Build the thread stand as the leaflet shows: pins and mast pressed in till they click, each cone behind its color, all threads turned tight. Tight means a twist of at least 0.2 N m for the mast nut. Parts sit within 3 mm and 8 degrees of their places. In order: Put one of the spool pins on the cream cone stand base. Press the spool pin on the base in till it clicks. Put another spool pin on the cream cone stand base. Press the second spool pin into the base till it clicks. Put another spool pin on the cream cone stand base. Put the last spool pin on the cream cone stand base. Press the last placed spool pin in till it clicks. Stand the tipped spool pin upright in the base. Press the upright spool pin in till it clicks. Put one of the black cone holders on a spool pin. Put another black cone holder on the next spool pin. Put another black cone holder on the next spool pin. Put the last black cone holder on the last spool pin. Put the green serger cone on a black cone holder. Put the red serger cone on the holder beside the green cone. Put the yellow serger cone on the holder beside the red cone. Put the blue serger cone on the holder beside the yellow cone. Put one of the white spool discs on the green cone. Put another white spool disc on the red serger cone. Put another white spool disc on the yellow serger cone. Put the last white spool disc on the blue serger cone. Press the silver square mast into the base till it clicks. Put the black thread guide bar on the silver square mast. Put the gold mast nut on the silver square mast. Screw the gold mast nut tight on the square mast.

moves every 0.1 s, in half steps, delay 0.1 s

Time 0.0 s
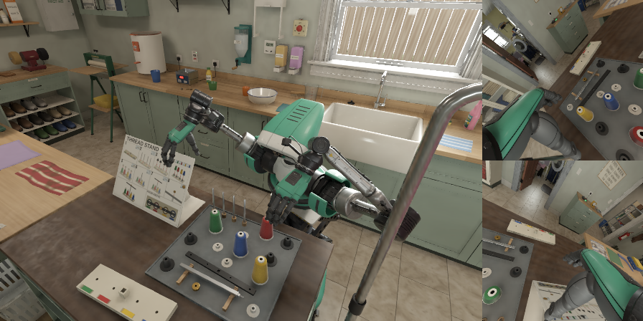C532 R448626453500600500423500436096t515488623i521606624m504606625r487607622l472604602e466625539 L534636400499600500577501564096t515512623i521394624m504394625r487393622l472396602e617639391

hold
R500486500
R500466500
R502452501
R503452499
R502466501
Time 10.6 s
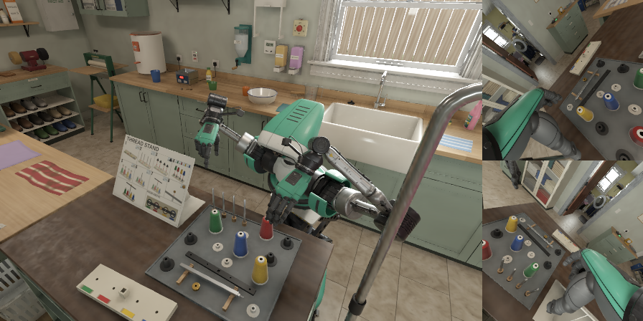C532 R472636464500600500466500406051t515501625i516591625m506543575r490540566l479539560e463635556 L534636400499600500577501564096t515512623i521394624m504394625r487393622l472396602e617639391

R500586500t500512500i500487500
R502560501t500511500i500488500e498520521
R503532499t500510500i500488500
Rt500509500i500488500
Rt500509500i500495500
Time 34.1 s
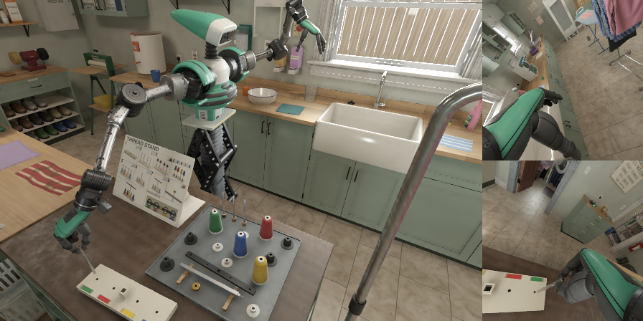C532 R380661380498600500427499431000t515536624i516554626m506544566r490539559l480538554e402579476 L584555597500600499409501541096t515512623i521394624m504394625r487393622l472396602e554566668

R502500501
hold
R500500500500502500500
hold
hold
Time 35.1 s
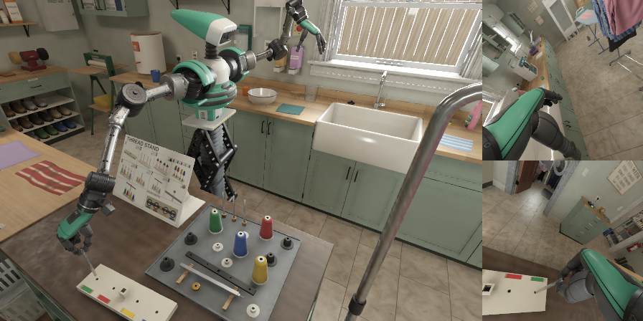C532 R380663381496600497427495432000t515536624i516554626m506544566r490539559l480538554e402579476 L584555597500600500409501541096t515512623i521394624m504394625r487393622l472396602e554566668

R502504501
hold
hold
R500504500498500499500
R498508499
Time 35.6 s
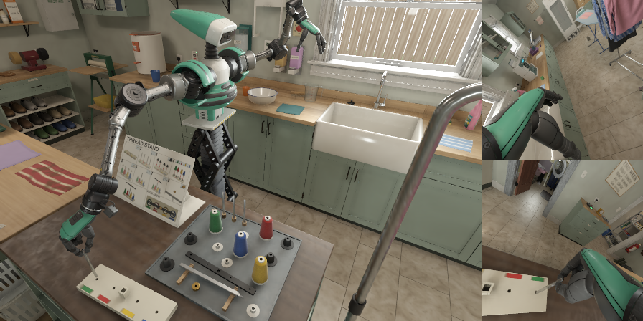C532 R381665381495600496427493432000t515536624i516554626m506544566r490539559l480538554e402579476 L584555597500600500409501541096t515512623i521394624m504394625r487393622l472396602e554566668

R498508499
R500506500
R500506500
R500508500
R500512500
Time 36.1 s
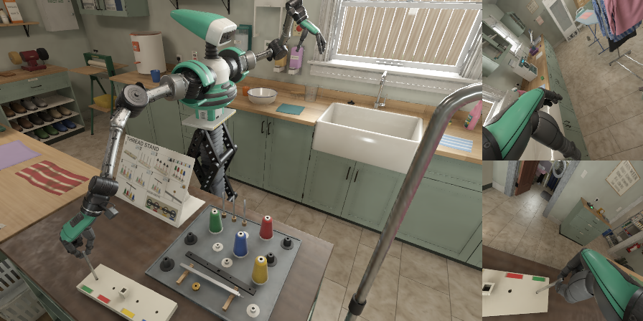C532 R381667381495600495427493432000t515536624i516554626m506544566r490539559l480538554e403580475 L584555597500600500409501541096t515512623i521394624m504394625r487393622l472396602e554566668

R500512500499500502500
R500508500
hold
hold
hold
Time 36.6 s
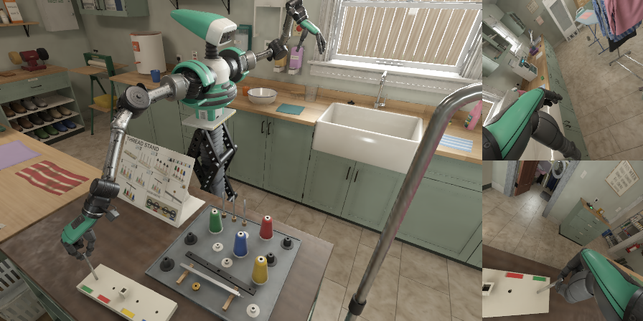C532 R380669380494600495427492432000t515536624i516554626m506544566r490539559l480538554e405581474 L584555597500600499409501541096t515512623i521394624m504394625r487393622l472396602e554566668

Rt501504499i501495499l500500501
Rt500499500i500499500l500500501
Ri500501500l501500500
Rt500498500i500501499l500500499
Rt500498500i500502500
Rt500497500i499503500
Rt501494500i499509500m500500502r500500502l500500502
Rt501495500m500501504r500500504l500500503
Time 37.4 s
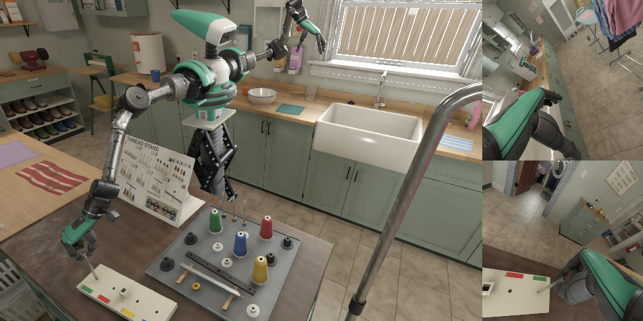C532 R380669380494600495427492432002t514533624i516556626m506544566r490540559l479538554e405581474 L584555597500600500409501541096t515512623i521394624m504394625r487393622l472396602e554566668

Rt500498500
Rm500501503r500500502
Rm500500502r500500502l501500502
Rm500500502
Rm500500502r500500502
Rl500501501
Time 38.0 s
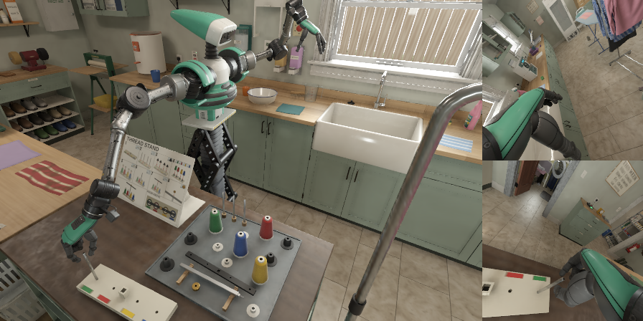C532 R380669380494600495427492432011t515529624i515565626m506544573r491539565l479538558e405581474 L584555597500600500409501541096t515512623i521394624m504394625r487393622l472396602e554566668

Rr500501501
R507502497m500499501r499501501l500501501
R517508492
R521516490m500499501
R514520493
R504522498
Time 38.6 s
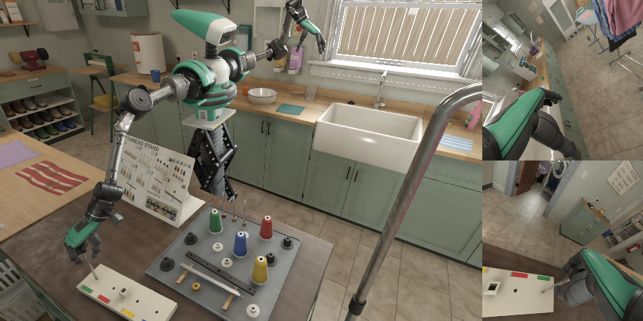C532 R383671379494600495427492432010t515529624i515565626m506543574r490540566l479539560e407582473 L584555597501600499409501541096t515512623i521394624m504394625r487393622l472396602e554566668

R499524502
R501528503
R503534502
R503532499
Rm499501505
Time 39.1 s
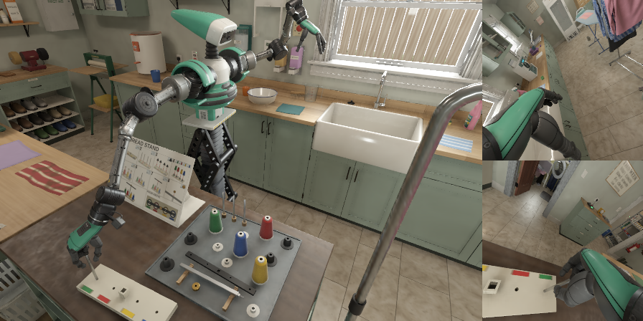C532 R383675379494600494427491432010t515529624i515564626m507543568r490540566l479539560e411585471 L585555598500600499409501541096t515512623i521394624m504394625r487393622l472396602e554566668

R504526498m499502507
Rm499502508
hold
Rm500501510
Rm500501511
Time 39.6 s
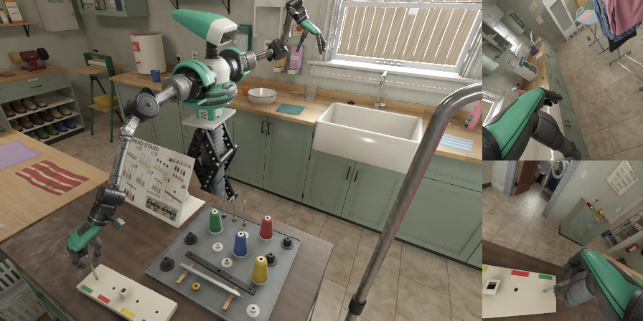C532 R383675379493600494427491432010t515529624i515565626m506544567r490540566l479539560e411586471 L585555598500600499409501541096t515512623i521394624m504394625r487393622l472396602e554566668

R507520500m500501512
R506514499
R506508499m499501512
R504504498m499501511
R504492498m500501511
R503472499m500501509
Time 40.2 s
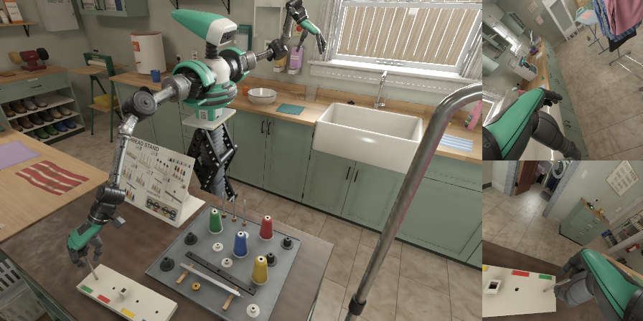C532 R384674379494600495427492432010t515529624i515565626m506544575r490540566l479539560e410584472 L585555597500600499409501541096t515512623i521394624m504394625r487393622l472396602e554566668

R502446501
R501414503m500501498
R518416517502494501500m500499492
R549444541504482505500m500499491
R576476559503474509500
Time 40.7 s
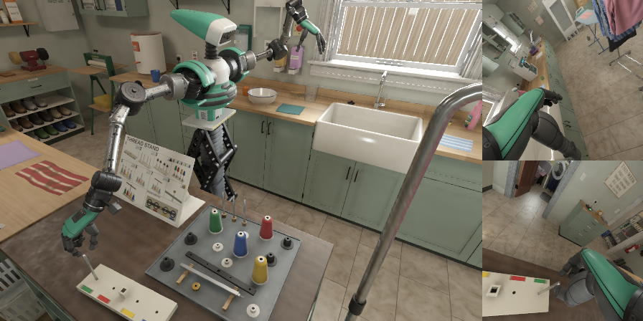C532 R385660380494600495428492431011t515529624i515565626m506545580r490540566l479539560e401577477 L584555597500600500409501541096t515512623i521394624m504394625r487393622l472396602e554566667

R586494566505472511500e465468537
R586504569506472509500
R588506570506472509500
R587506571505472511500
R588506570505472511500
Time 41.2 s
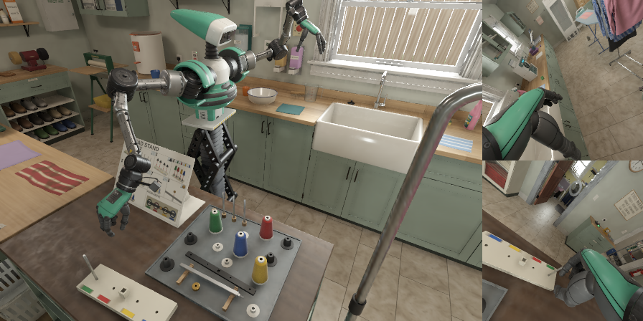C532 R405657396486599496447489416010t515529624i515564626m506544574r490540566l479539560e393568486 L584555597500600500409501541096t515512623i521394624m504394625r487393622l472396602e554566668

R588506570506472509500
R587506571508472510500
R585506570507472512500
R586508569505472511500
R586508569506472509500
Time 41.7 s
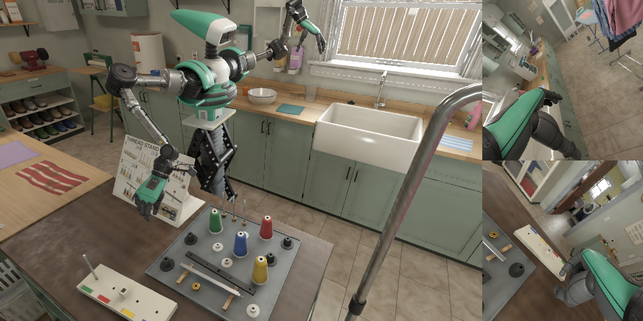C532 R427658414477597496470489405010t515529624i515564626m506544574r490540566l479539560e393565487 L584555597501600500409501541096t515512623i521394624m504394625r487393622l472396602e554566668

R585506570506472509500
R585504570505472511500e516516480
R584506569505472511500e519522476
R585506567505472511500
R585506567507472512500
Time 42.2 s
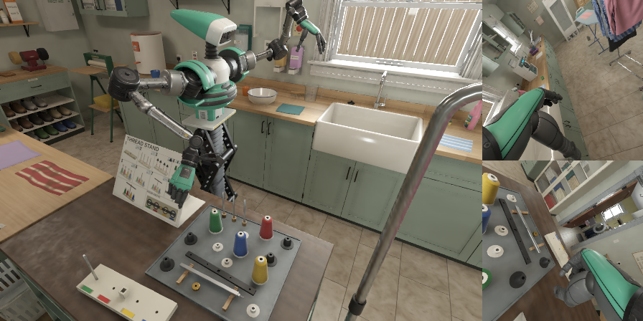C532 R449659432470595493496491401010t515529624i515564626m506544574r490540566l479539560e397567482 L584555597501600500409501541096t515512623i521394624m504394625r487393622l472396602e554566668

R586506569507472512500
R586506569505472511500
R585504567505472511500
R580504567506474509500
R570504557504478508500
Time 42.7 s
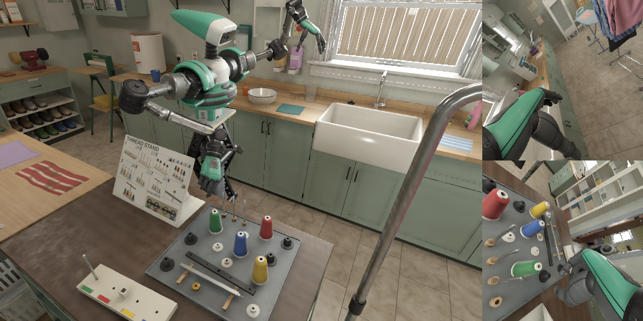C532 R471661449463592488521496402010t515529624i515564626m506544574r490540566l479539560e408576473 L584555597501600500409501541096t515512623i521394624m504394625r487393622l472396602e554566667

R553504543503482507500
R532502527502488504500
hold
hold
hold
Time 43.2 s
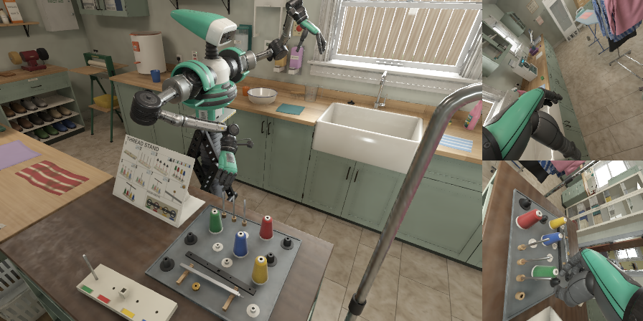C532 R483661459460590485534500406010t515529624i515564626m506544574r490540566l479539560e417584468 L584555597500600500409501541096t515512623i521394624m504394625r487393622l472396602e554566667

hold
R503512495
R504526491
R503538492
R501540498
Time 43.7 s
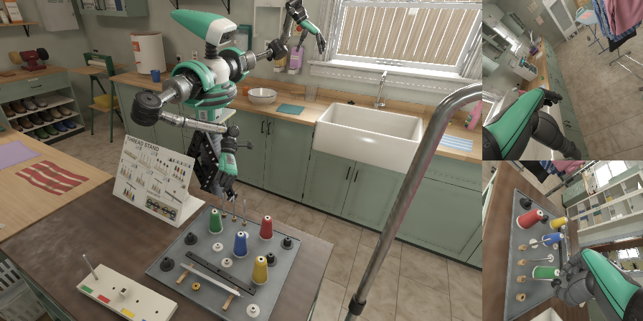C532 R483664458460591485534500406010t515529624i515564626m506544574r490540566l479539560e418584468 L584555597500600499409501541096t515512623i521394624m504394625r487393622l472396602e554566668

R500532500
R500522500
R500512500
hold
hold
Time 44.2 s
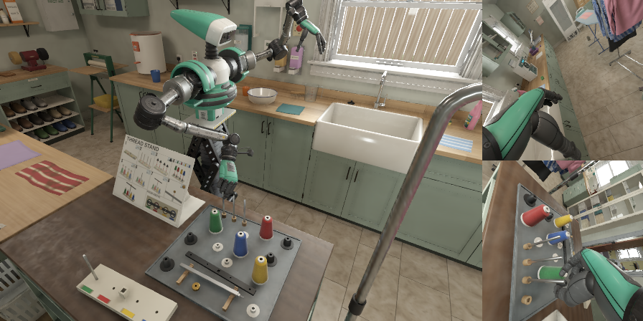C532 R483671457460591485534500406010t515529624i515564626m506544574r490540566l479539560e420587467 L584555597500600499409501541096t515512623i521394624m504394625r487393622l472396602e554566668

hold
Rt500504501i500494500
hold
Rt501504500i501494500
Rt501506500i501493500
Rt500506500i501494500
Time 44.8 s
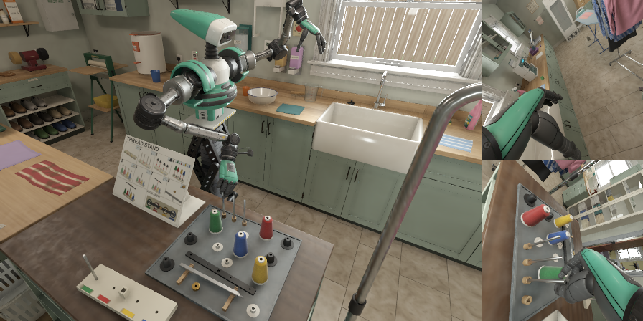C532 R483671457460591485534500406003t515533625i516558626m506544574r490540566l479539560e420587467 L584555597500600499409501541096t515512623i521394624m504394625r487393622l472396602e554566667

Rt500505500i501493499
Rt500502499i500495499
Rt501507497i501492497m500500498r500500499l500500499
Rt501510496i502490496m500500497r500500497l500500497
Rm500500497l501500497
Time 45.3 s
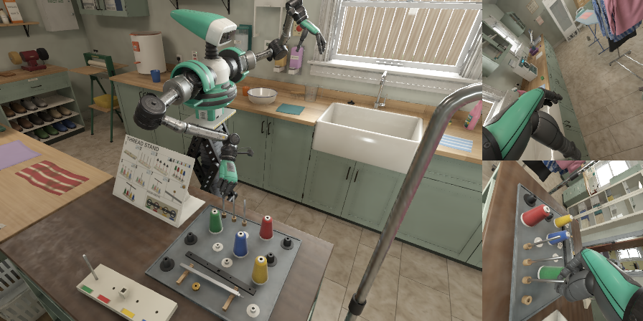C532 R483671457460591485534500406000t515535625i516554626m506544573r490540565l479539559e420587467 L584555597500600499409501541096t515512623i521394624m504394625r487393622l472396602e554566667

Rt501511497i502490497m500500497r500500497
Rm500500497r500500497l501501498
Rm500500497l500500498
Rt501510497i501489496m500500497r500500497l500500498
Rm500500497r500501497l500500498
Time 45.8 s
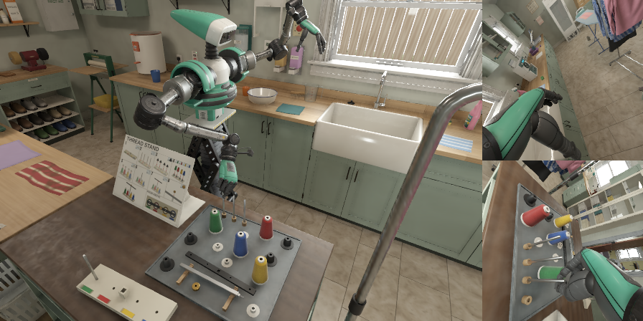C532 R483671457460591485534500406000t515536624i517554626m506544568r490540561l479540555e420587467 L584555597500600499409501541096t515512623i521394624m504394625r487393622l472396602e554566667

Rl501499499
Rt501508498i501491497
hold
hold
Rt501509497
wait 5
R500474500
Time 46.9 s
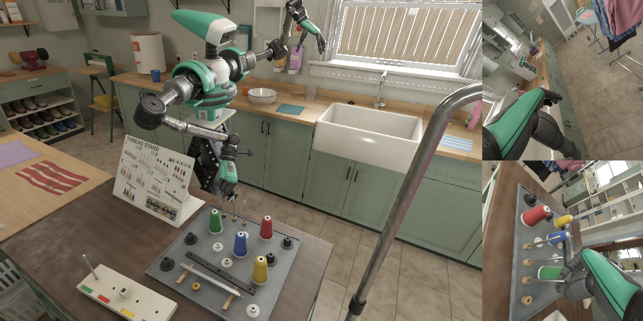C532 R483671457460591485534500406000t515536624i516554626m506544566r490541558l479539554e420587467 L584555597500600499409501541096t515512623i521394624m504394625r487393622l472396602e554566667

R498448499
R492420497
R481410492500502500500
R454428476500508500500
R424462458499514502500e432452539
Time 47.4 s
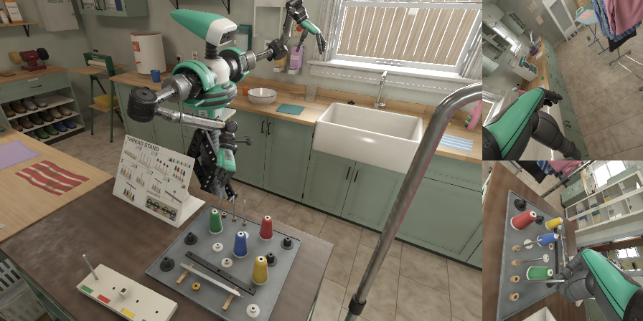C532 R481655456461591486534500406000t515536624i516554626m506544566r490541558l479539554e414581469 L584555597500600500409501541096t515512623i521394624m504394625r487393622l472396602e554566667

R408492447500516500500e432452546
R405508445500514500500e438460548
R406514439500514500500e451460544
R409516435500514500500
R411514432500514500500
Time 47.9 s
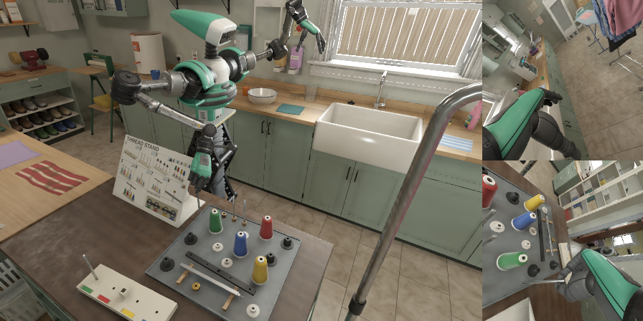C532 R457655442459591491521500402000t515536624i516554626m506544566r490541558l479539554e399569480 L584555597501600499409501541096t515512623i521394624m504394625r487393622l472396602e554566668

R415512430500514500500
R418512425498514499500
R419512423498514499500
R423512418498512499500
R427512416499512502500e501508496
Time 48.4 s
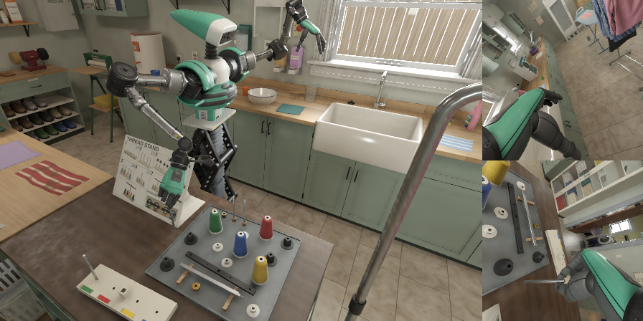C532 R435658423458591496508500400000t515536624i516554626m506544566r490541558l479539554e394564486 L584555597500600499409501541096t515512623i521394624m504394625r487393622l472396602e554566667

R430510414499512502500e505516489
R434510412498510499500
R435510410498510499500
R437510408498510499500
R438508407497510501500
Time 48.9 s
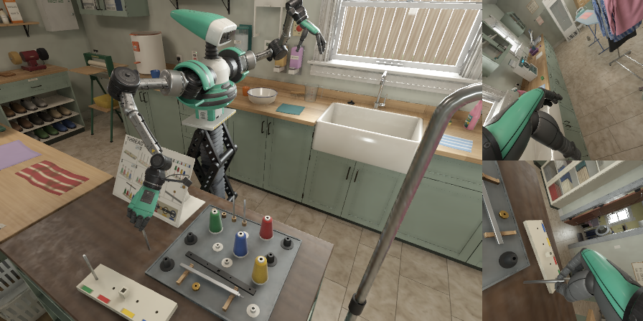C532 R417661401458591501498500400000t515536624i516554626m506544566r490541558l479539554e396567483 L584555597501600499409501541096t515512623i521394624m504394625r487393622l472396602e554566668

R439508405497508501500
R441510409500508500500
R444510416500508500500
R455508431497508501500
R469504450
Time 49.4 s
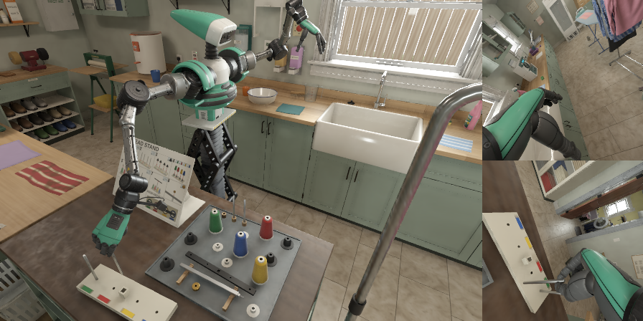C532 R401664378458591505490500400000t515536624i516554626m506544566r490541558l479539554e406576474 L584555597501600499409501541096t515512623i521394624m504394625r487393622l472396602e554566668

R484502474
hold
hold
hold
R502502497493502500500
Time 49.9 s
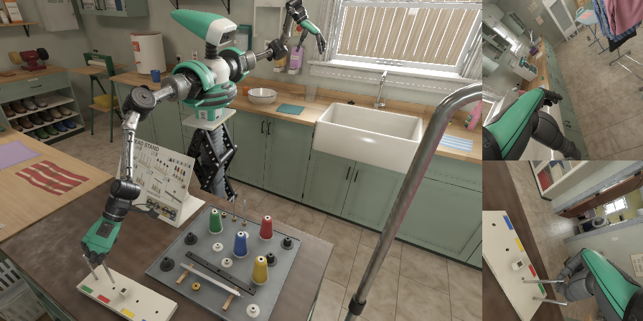C532 R398664373458591504489499401000t515536624i516554626m506544566r490541558l479539554e411581471 L584555597500600499409501541096t515512623i521394624m504394625r487393622l472396602e554566668

R503502495488502499500
R502502497
hold
hold
hold
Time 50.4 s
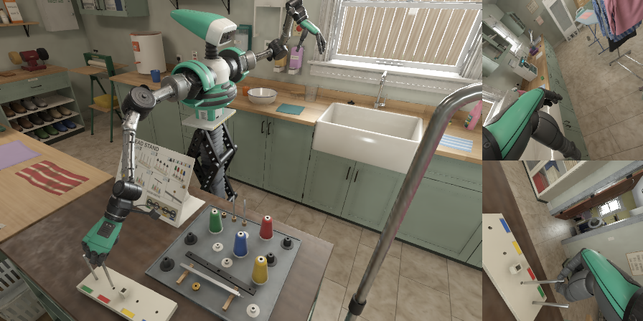C532 R399665372458591499488494401000t515536624i516554626m506544566r490541558l479539554e411581471 L584555597500600500409501541096t515512623i521394624m504394625r487393622l472396602e554566667

R502506501
R502512501
R500514500
R501514498
R501514498
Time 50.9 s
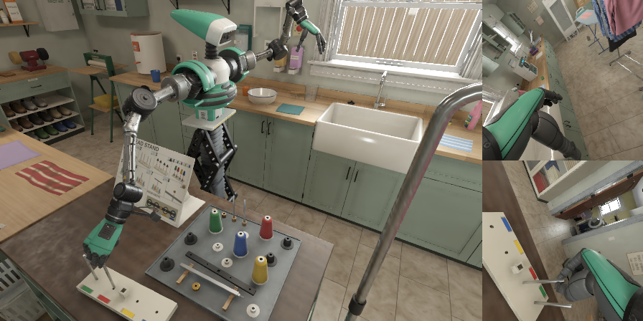C532 R399667373458591499488494401000t515536624i516554626m506544566r490541558l479539554e411582471 L584555597500600500409501541096t515512623i521394624m504394625r487393622l472396602e554566667

R500512500
R499508502
hold
hold
hold
Rt501506498i501493498
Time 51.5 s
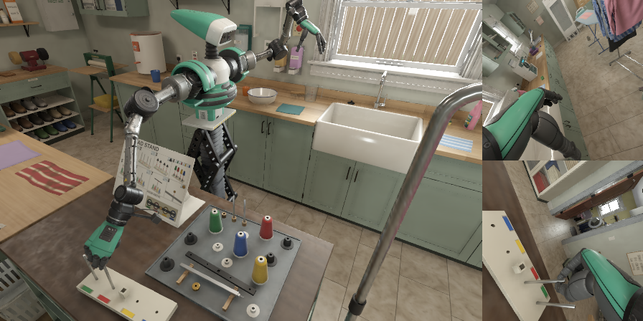C532 R399669373458591499488494401000t515536624i516554626m506544566r490541558l479539554e413583470 L584555597500600499409501541096t515512623i521394624m504394625r487393622l472396602e554566668

Rt500502499i500498499
Rt500499500i500501500
Rt500499500
Rt501498500i500502500
Rt501497500i500502500
Rt500494500i499507499m500500501r500500501l500500501
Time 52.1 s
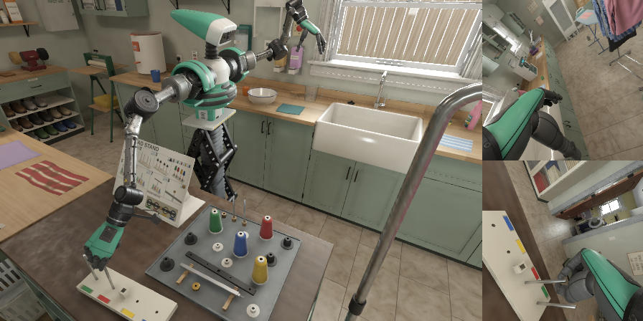C532 R399669372458591499488494401001t515534624i516556626m506544566r490541558l479539554e413583470 L584555597500600500409501541096t515512623i521394624m504394625r487393622l472396602e554566668

Rt500494500i499509499m500501503r500500503l500500502
Rt500497500m500501504r500500504
Ri499504500m500501504r500500504l500501503
Rt500501500m500500502r500501503l500500503
Rm500500502r500500502l500501503
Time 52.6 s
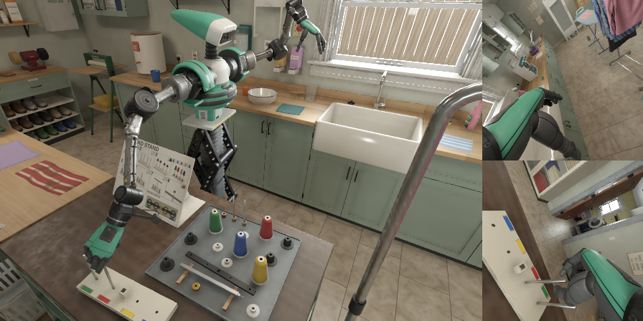C532 R399669373458591499488494401011t515529624i515565625m506545570r490541563l479539557e413583470 L584555597500600499409501541096t515512623i521394624m504394625r487393622l472396602e554566667

Ri500499500m500500502r500500502l500500502
hold
Rr500499501
Rm500499501r500499501
R498510503
R497520508m500499501
R497524508m500500501
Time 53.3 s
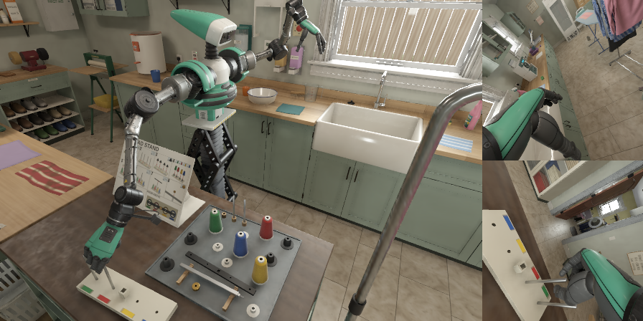C532 R399671373458591499488494401010t515529624i515564625m506544573r490540566l478539559e413583470 L584555597500600499409501541096t515512623i521394624m504394625r487393622l472396602e554566667

R499522504m500500501
R500522500
R501526498m500500502
R503532499
R503536499
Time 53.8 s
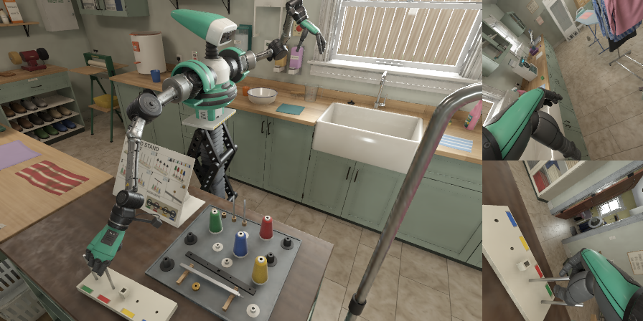C532 R398675374458591499488493401010t515529624i515564625m507544571r490540566l478539559e415586469 L585555598500600499409501541096t515512623i521394624m504394625r487393622l472396602e554566668

hold
R503528499
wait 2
Rm499500507
Rm499501509
R504526501m499501510
R504518501m500501511
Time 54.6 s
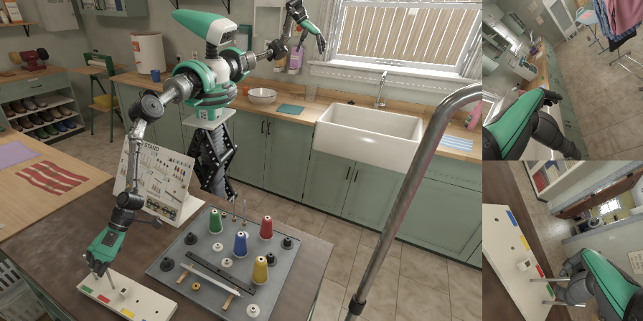C532 R398675373458591498488493401009t515529624i515564625m506543568r490540566l478539559e416587469 L585555598500600499409501541096t515512623i521394624m504394625r487393622l472396602e554566668

R503510499
R501506498m500501511
R501498498m500501510
R503478499
R503454499m500501506
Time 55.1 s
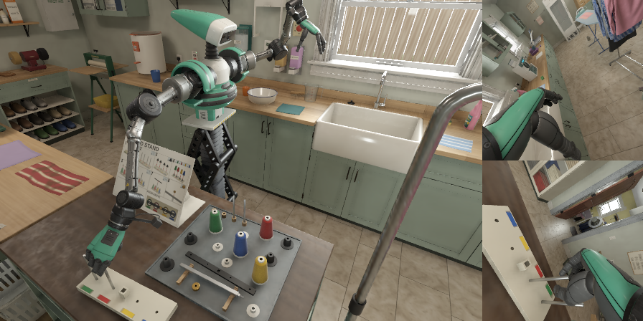C532 R398674374458591499488493401009t515529624i515564625m506543577r490540566l478539559e415585469 L584555597500600499409501541096t515512623i521394624m504394625r487393622l472396602e554566667

R502420501m500501499
R511406512500498500500m500501495e448456530
R540428537500494500500m500501494
R570468560502490501500
R587494571502488501500m500499498
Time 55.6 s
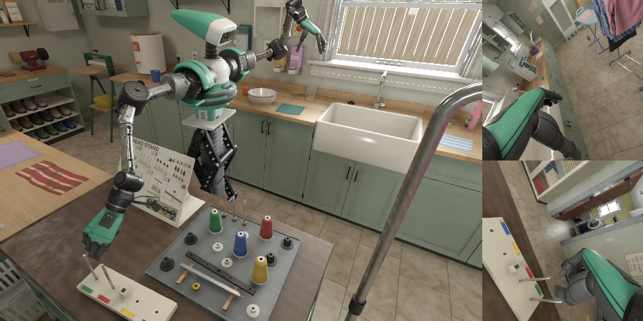C532 R402657376458591498490494401010t515529624i515564625m506545578r490540566l478539559e404576475 L584555597500600500409501541096t515512623i521394624m504394625r487393622l472396602e554566667

R590504574503488502500
R589506575504488501500m500499499
R589506575503486499500m500499498
R588506577503488499500
R589506575504488501500
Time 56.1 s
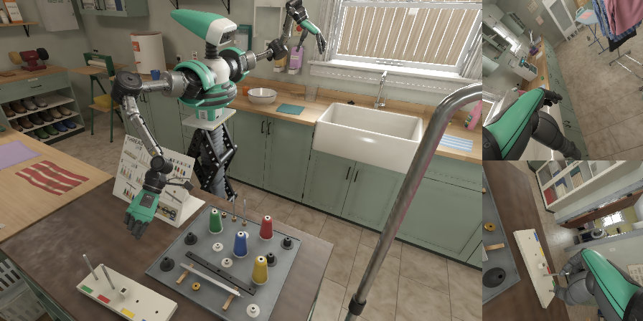C532 R424657395458590494501494400010t515529624i515564625m506544576r490540566l478539559e399569480 L584555597500600500409501541096t515512623i521394624m504394625r487393622l472396602e554566667

R589506575504488501500
R589506575503488499500e503510495
R589506575503488499500
R589506575504488501500
R587506574503488502500
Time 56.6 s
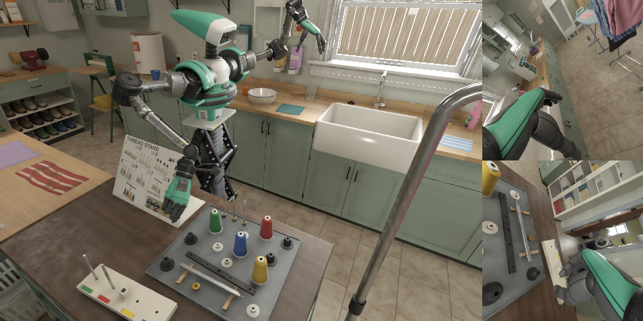C532 R447658414459591491512496401010t515529624i515564625m506544574r490540566l478539559e400571479 L584555597500600500409501541096t515512623i521394624m504394625r487393622l472396602e554566667

R587506574502488501500
R587506574503488499500
R589504572503488499500
R589504572503488502500
R589504572503486502500
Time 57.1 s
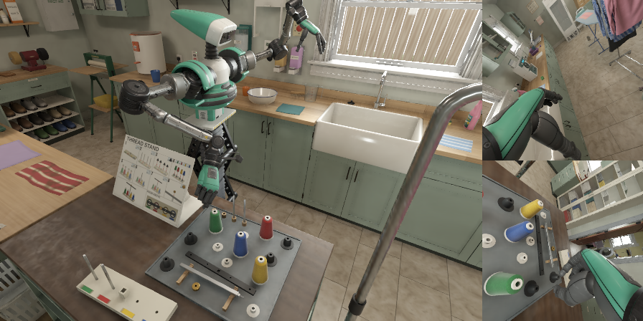C532 R470660433459591488523498403010t515529624i515564625m506544574r490540566l478539559e408576473 L584555597501600500409501541096t515512623i521394624m504394625r487393622l472396602e554566667

R584506572503488499500
R579504569503488499500
R564504556502490501500
R548502540
R525500520500498500500
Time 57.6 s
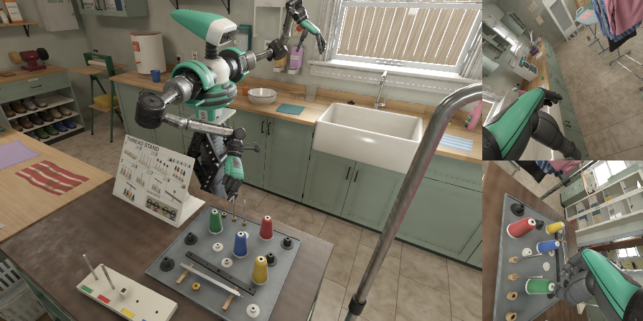C532 R491661450460590486533500406010t515529624i515564625m506544574r490540566l478539559e422587466 L584555597501600500409501541096t515512623i521394624m504394625r487393622l472396602e554566667

hold
hold
hold
hold
R501516498
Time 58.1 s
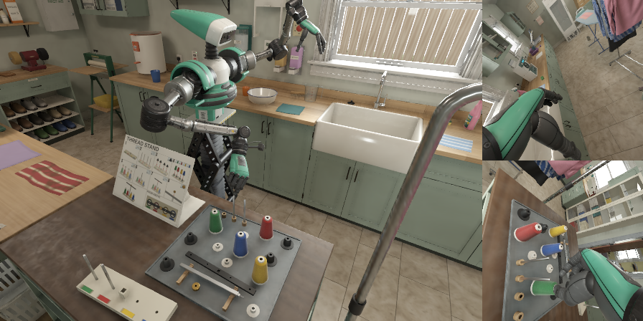C532 R494661452460590485534500406010t515529624i515564625m506544574r490540566l478539559e425589466 L584555597501600499409501541096t515512623i521394624m504394625r487393622l472396602e554566667

R503530495
R502540497
R501540498
R500532500
R500524500
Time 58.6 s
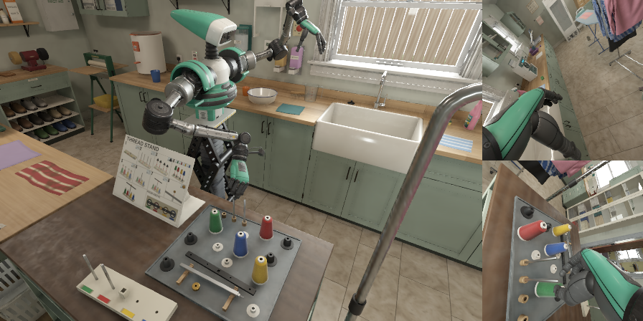C532 R494668452460590485534500406010t515529624i515564625m506544574r490540566l478539559e427591465 L584555597500600499409501541096t515512623i521394624m504394625r487393622l472396602e554566668

R500512500
hold
hold
Rt500502500i500498500
Rt500505500i500496500
Ri500495500
